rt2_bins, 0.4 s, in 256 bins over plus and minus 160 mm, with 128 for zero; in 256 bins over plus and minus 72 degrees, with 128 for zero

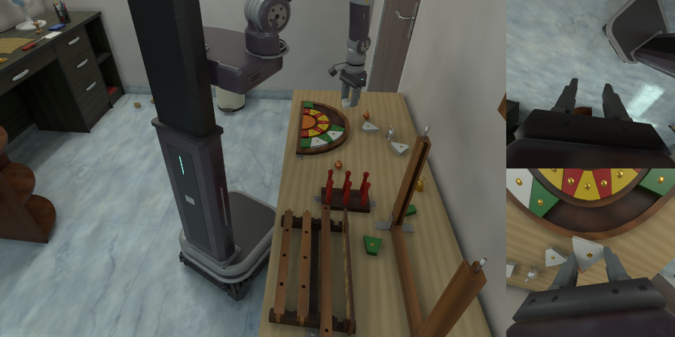R 388 -346 85, 1 0 -100, 47 88 1, 48. L 151 383 152, 0 0 -100, -76 -65 0, 47. Base. Camera -761 -763 745, 60 48 -65, 59 -80 -4

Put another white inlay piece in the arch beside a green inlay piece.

0 86 126 125 127 128 186 137 128 128 128 128 128 128 128 128 128 128
